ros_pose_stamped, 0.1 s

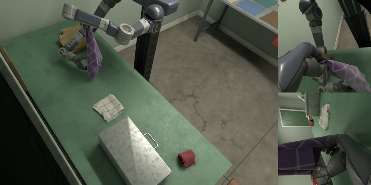R 457 -26 914, -72 61 33, 40 76 -52, 40, tips 15 19 124, 21 74 126, 4 74 125, -12 74 122, -28 76 109. L 451 10 1238, -11 -8 -99, 82 56 -14, 0, tips 12 -48 121, 20 -55 125, 4 -56 125, -13 -50 122, -27 -53 109. Base. Camera 946 981 2041, -44 -40 -80, -76 64 10
right_pose: {position: {x: 0.4570, y: -0.0261, z: 0.9142}, orientation: {x: -0.345, y: -0.464, z: -0.050, w: 0.814}}
right_gripper: {position: 0.0400}
right_thumb: {thumb_x: 0.0151, thumb_y: 0.0193, thumb_z: 0.1244}
right_index: {index_x: 0.0211, index_y: 0.0743, index_z: 0.1255}
right_middle: {middle_x: 0.0040, middle_y: 0.0743, middle_z: 0.1253}
right_ring: {ring_x: -0.0123, ring_y: 0.0738, ring_z: 0.1218}
right_little: {little_x: -0.0277, little_y: 0.0758, little_z: 0.1092}
left_pose: {position: {x: 0.4507, y: 0.0105, z: 1.2381}, orientation: {x: -0.465, y: -0.883, z: 0.060, w: 0.033}}
left_gripper: {position: 0.0000}
left_thumb: {thumb_x: 0.0122, thumb_y: -0.0478, thumb_z: 0.1214}
left_index: {index_x: 0.0196, index_y: -0.0547, index_z: 0.1252}
left_middle: {middle_x: 0.0039, middle_y: -0.0565, middle_z: 0.1251}
left_ring: {ring_x: -0.0126, ring_y: -0.0500, ring_z: 0.1218}
left_little: {little_x: -0.0271, little_y: -0.0528, little_z: 0.1092}
base: {forward: 0.0000, left: 0.0000, turn_left: 0.000}

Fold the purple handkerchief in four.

right_pose: {position: {x: 0.4567, y: -0.0254, z: 0.9159}, orientation: {x: -0.345, y: -0.422, z: -0.028, w: 0.838}}
right_gripper: {position: 0.0367}
right_thumb: {thumb_x: 0.0151, thumb_y: 0.0203, thumb_z: 0.1244}
right_index: {index_x: 0.0211, index_y: 0.0733, index_z: 0.1256}
right_middle: {middle_x: 0.0039, middle_y: 0.0741, middle_z: 0.1253}
right_ring: {ring_x: -0.0122, ring_y: 0.0728, ring_z: 0.1218}
right_little: {little_x: -0.0277, little_y: 0.0748, little_z: 0.1092}
left_pose: {position: {x: 0.4507, y: 0.0105, z: 1.2382}, orientation: {x: -0.465, y: -0.882, z: 0.060, w: 0.033}}
left_thumb: {thumb_x: 0.0180, thumb_y: -0.0678, thumb_z: 0.1113}
left_index: {index_x: 0.0195, index_y: -0.0389, index_z: 0.1182}
left_middle: {middle_x: 0.0042, middle_y: -0.0495, middle_z: 0.1218}
left_little: {little_x: -0.0270, little_y: -0.0527, little_z: 0.1093}
base: {forward: 0.0000, left: -0.0002, turn_left: 0.000}
